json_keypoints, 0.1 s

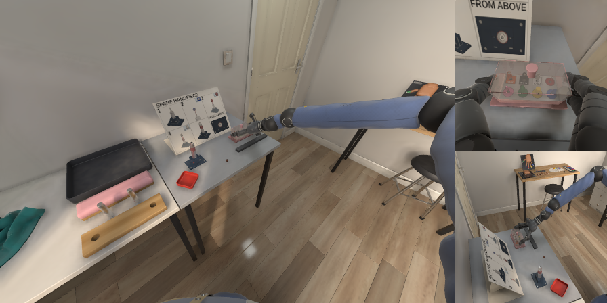R 983 -18 49, 60 56 -58, 68 -73 0, 122, tips 0 -74 177, 15 71 178, -15 71 178. Base. Camera 141 2 598, 75 7 -66, 9 -100 0
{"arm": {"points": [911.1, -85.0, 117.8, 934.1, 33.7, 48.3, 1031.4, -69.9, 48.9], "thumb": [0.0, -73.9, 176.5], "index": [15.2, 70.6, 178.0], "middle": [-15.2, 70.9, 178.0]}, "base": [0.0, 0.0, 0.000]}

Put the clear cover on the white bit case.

{"arm": {"points": [911.1, -84.9, 118.3, 931.8, 36.1, 48.6, 1033.7, -72.2, 49.3], "thumb": [0.0, -77.9, 176.5], "index": [15.2, 74.4, 178.0], "middle": [-15.2, 74.7, 178.2]}}
